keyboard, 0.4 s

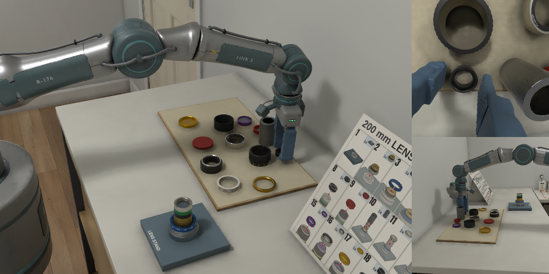R 198 725 1119, -3 99 11, -14 -12 98, 47. Base. Camera 757, 0 53 85, 100 0 0

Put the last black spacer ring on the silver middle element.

> a1 f5
